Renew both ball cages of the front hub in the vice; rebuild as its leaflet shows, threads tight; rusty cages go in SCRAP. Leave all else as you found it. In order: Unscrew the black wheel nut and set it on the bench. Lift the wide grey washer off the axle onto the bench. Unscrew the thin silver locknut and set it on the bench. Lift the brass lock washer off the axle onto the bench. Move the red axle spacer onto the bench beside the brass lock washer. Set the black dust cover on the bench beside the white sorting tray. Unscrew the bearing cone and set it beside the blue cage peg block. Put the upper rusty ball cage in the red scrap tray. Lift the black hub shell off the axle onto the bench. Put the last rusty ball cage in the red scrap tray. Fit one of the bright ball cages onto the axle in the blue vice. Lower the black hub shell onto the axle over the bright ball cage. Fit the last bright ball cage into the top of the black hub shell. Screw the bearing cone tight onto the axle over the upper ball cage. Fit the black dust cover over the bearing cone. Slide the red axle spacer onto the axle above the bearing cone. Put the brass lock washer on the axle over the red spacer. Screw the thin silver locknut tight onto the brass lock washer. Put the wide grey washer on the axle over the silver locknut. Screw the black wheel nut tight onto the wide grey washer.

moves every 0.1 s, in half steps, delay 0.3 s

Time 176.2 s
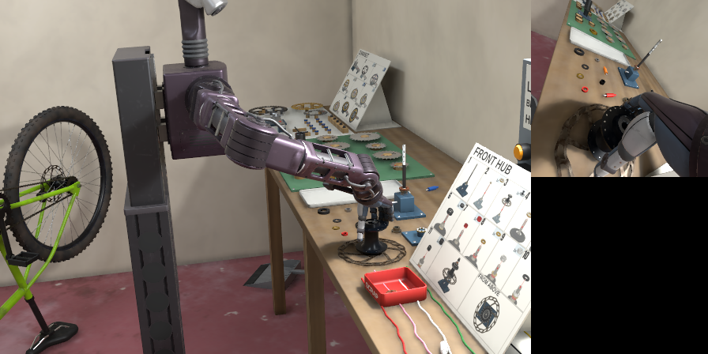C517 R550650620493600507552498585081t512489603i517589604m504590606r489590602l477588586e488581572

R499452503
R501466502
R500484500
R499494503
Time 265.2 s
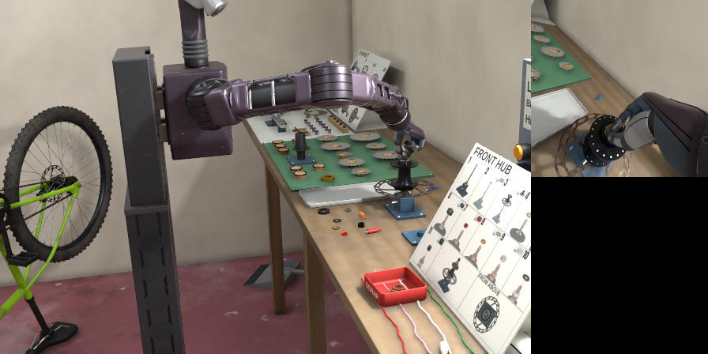C517 R583624682489597521588500547003t513530604i514554605m505537562r491533555l482533550e530563609

R497500499498552501500r500500498l500500498
R497500499498568501500t505529485m500500497r500500498l500500498
R499500498500570500500
R499500496500570500500t508528485m500500498r500500498l500501498
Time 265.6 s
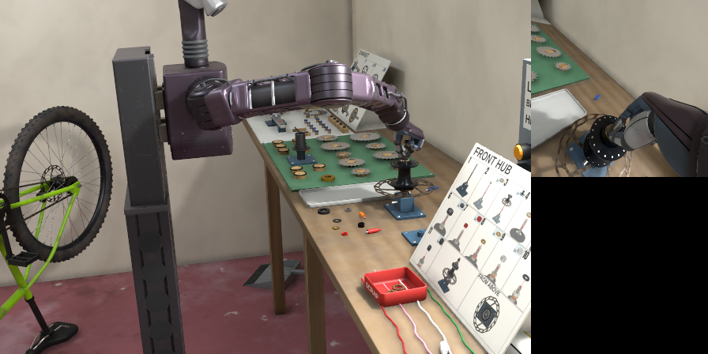C517 R583624682490597522591500541001t512531604i513554605m505537558r491533552l482534547e530562609

R499500496500564500500m500500498r500501498e515494535
R499500496500542500500
Rt507529485m500501498r500501498l500501499
Rt505529484i504478488l500501499
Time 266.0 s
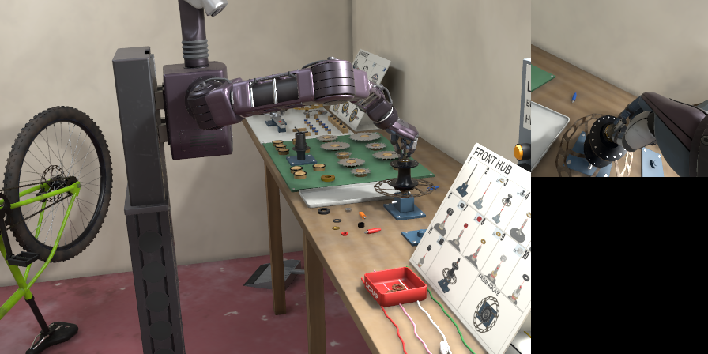C517 R583624682501597524600500495000t507532603i515553605m505537555r492533550l482534545e532562613

hold
Rt505528485i504479489r500501499
Rt502514495i501489496r500501500
Rt500499500i499500500r500500501
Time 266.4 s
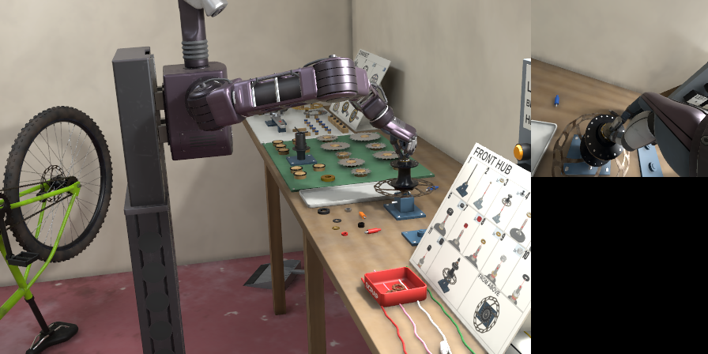C517 R583624681506597524597500476000t510531604i514549603m505537553r492534548l482535543e533561616

Rt500497500i500502500r500499501
Rt501495500i500504500
Rt502490500i500508500m500499502r500500502l500500501
Rt503489500i499510501m500500504r500500503l501498503
Rt503491500i499506501m500500505l500499503
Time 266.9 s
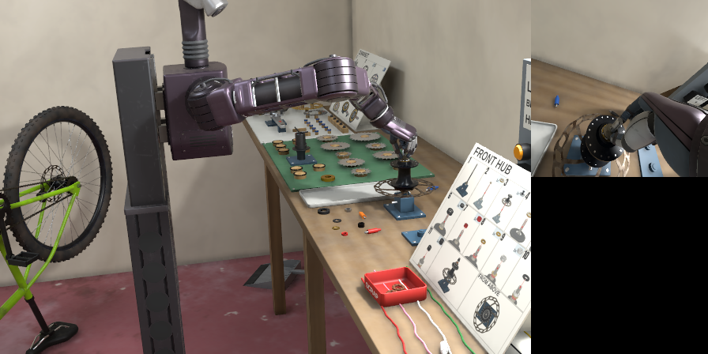C517 R583624681506597524597500476003t509529604i513551604m505538553r492534548l482535543e533561616

Rt502497501i500501501m500500505l500498504
Rt501501501m500500505r500500502l500500503
hold
Ri500499500m500499503r500500502l500500501
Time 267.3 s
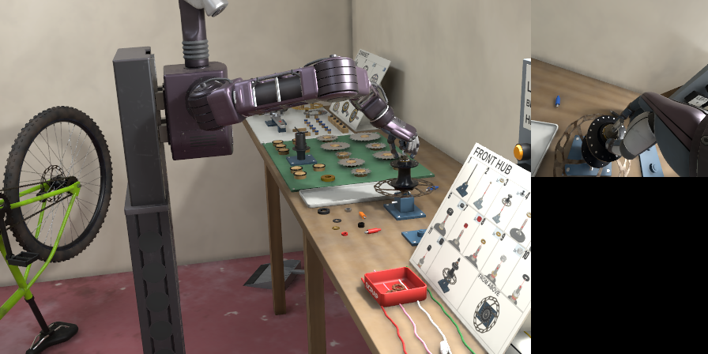C517 R583624681506597524597500477018t512518604i513560605m505537557r492534551l482534546e533561616

Rm500500502r500500502l500500501
hold
R496500501500492500500t500502499r500500502l501499501
R499500504500456500500t500509498i500494499m500500499r500500501
R502498506500424500500t500502500i500499500m500499500r500500501e482500460
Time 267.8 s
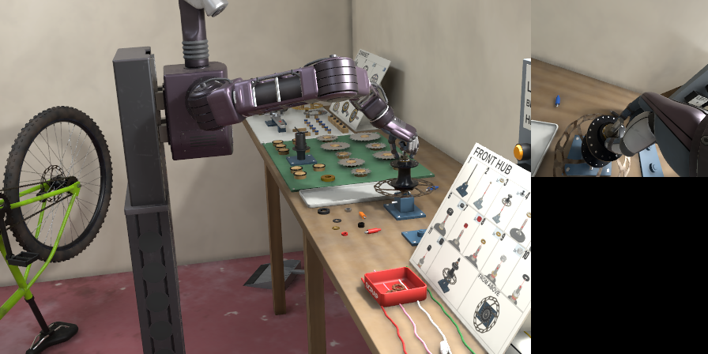C517 R583624681506597524597500477015t513520605i513558605m505537562r492534554l482534549e533561616

R501498504500414500500t501509498i501491498m500500499r500500499
R501498504500418500500t500496501i500502501m500500501r500500501
R501498504499436498500t500502501i500498501
R499498504501466497500i499503501
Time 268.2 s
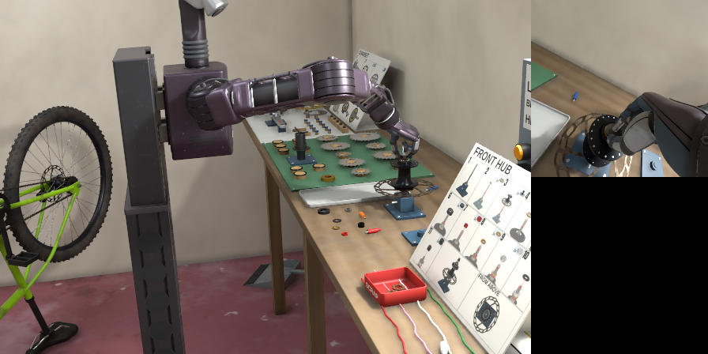C517 R583624682497597524599501511009t513525604i513556605m505536562r492534555l482533550e532561612

Rt499504500
Rt500506500
Rt500506500
Rt500506500
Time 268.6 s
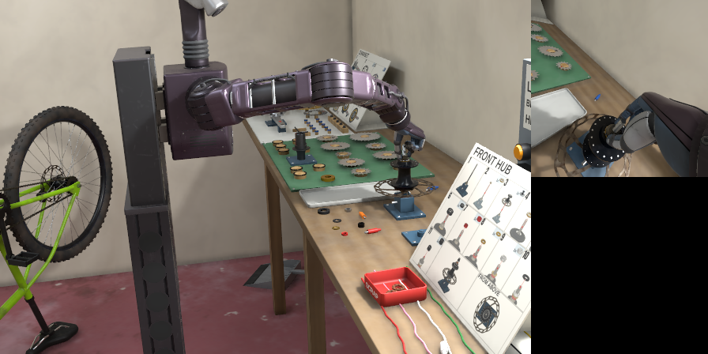C517 R583624682489597521589500546008t513526605i513556606m505537562r492534556l482533550e530562609

Rt501511496i502489497m500500499r500500499
Rt502522490i504477492m500500497r500500497l500500498
R501500502t504531483i506470486
Ri505472486m500500497l501500498
R499500503500512500500i505472486m500500497r500500498l501501498
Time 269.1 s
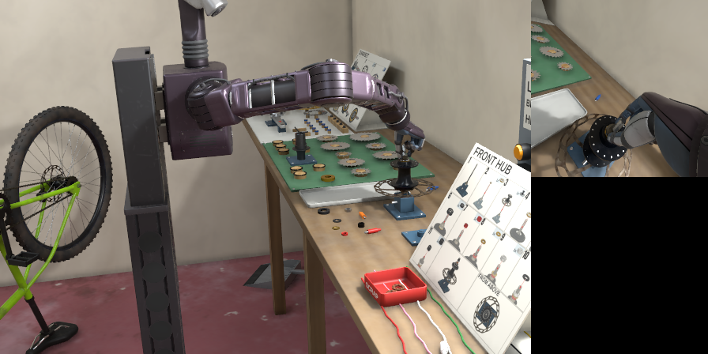C517 R583624682489597521589500546004t513529605i513555605m505537562r492534556l482533550e530562609

R498502501499538503500r500500498
R497502499498558501500t504531483m500500497r500500498l500500498
R497502497500568500500r500500498l500500498e507490519
R497502497500570500500
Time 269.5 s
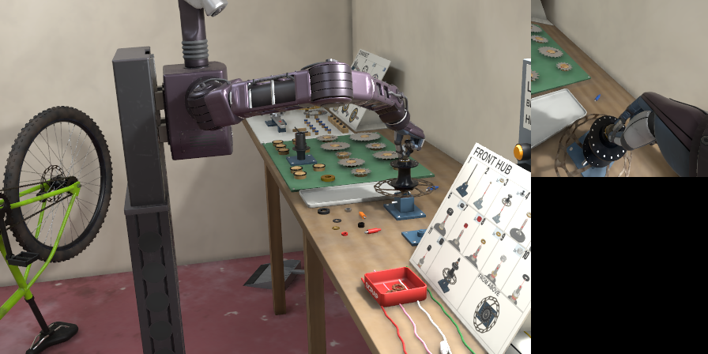C517 R583624682490597522590500544001t513530604i513551604m506537559r492534553l483533547e530562609

R496502495500570500500t510529484m500500498r500500498l500500498
R498502494499558498500
R497502492499534498500
R497502492498512501500t516529485m500501498r499501498l500501499
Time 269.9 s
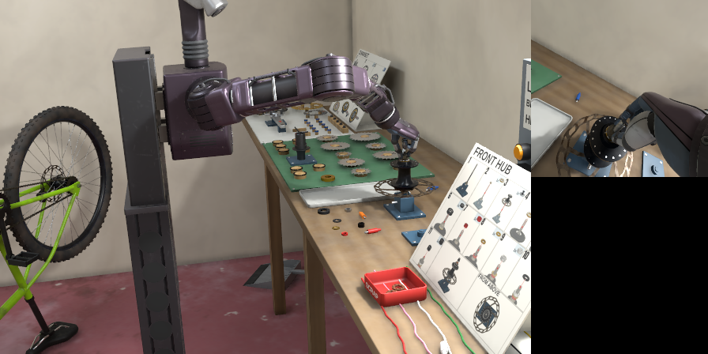C517 R583624683499597525600500502000t507532603i513552605m506537556r492534550l482533545e532560613

hold
Rt518529485
Rt517528486i504475487l500501500
Rt515520492i502482493r500501500
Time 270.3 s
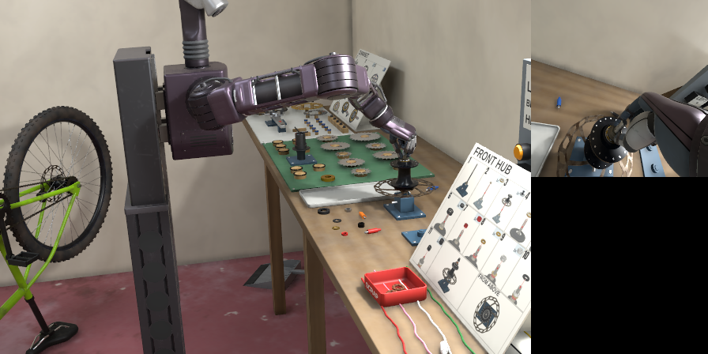C517 R583624683507597524597499476000t504532603i514551604m506537554r492534549l482533544e534560617

Rt512506500i499499501m500499502r500500501
Rt509481504i498523502m500499506l500500501
R498502501t500463500i499531501m500499507r500499505l501498503
Rt499467500i499533498m500500504l500499503
Rt501475498i501520497m499500505l501499505
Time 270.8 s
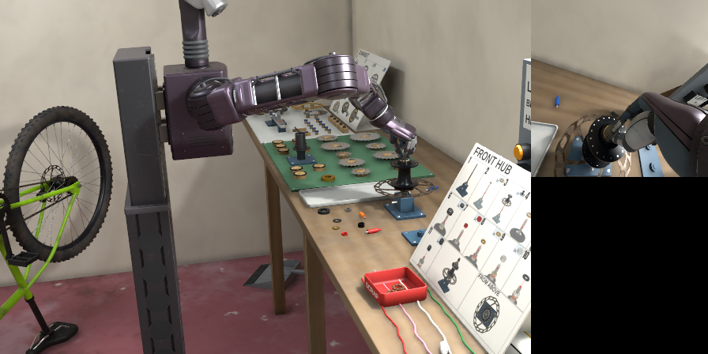C517 R583624681506597523597500475000t509531604i513550605m506538553r491535548l482535543e533560617

Rt502487498i501510498l500499504
Rt502492498m500500503r500500502
Rt500496499
R499488503r500500502l500500501
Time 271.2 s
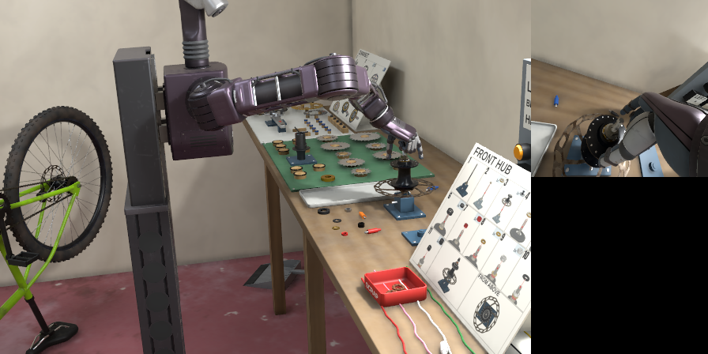C517 R583624681506597523597500475051t511497605i512585605m506537560r491534552l482533547e533560617

R499474503
R494460502r500500501e492474496
R490456501500498500500t500501500i500499500e489470493
R474464505500494500500t500508501i499491500
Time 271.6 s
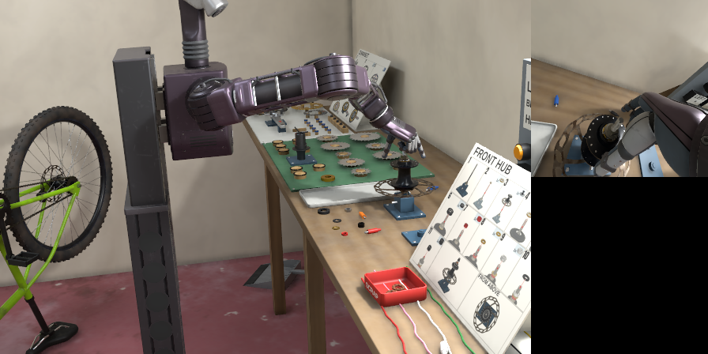C517 R583624681506597523597500475061t513489603i513589604m505537563r491534554l482532550e533560617

R450480509503490501500t500512496i500489497
R426496513503484501500t500515490i500485488
R408506516504478501500t500513487i500488487
R400514518504472501500t500509491i500494493e488502477
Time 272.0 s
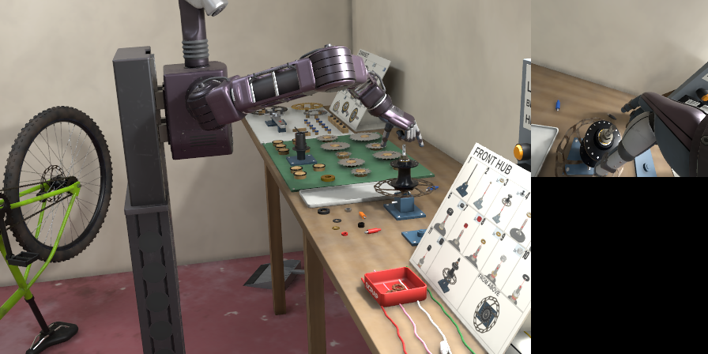C517 R581616682506597524597500477057t513492604i513586604m505537563r491534555l482533550e531555616

R398522519505468502500t500506498i501495499m500500499r500500499l501500499e489508476
R407532520505466502500t500501499i500499499m499500500r500500501l501500500e495520480
R416542521507466502500t500504499i501496498m500500499r500500499e501532485
R432554524507466502500t500511498i501489496m500500497r500500498l500500498
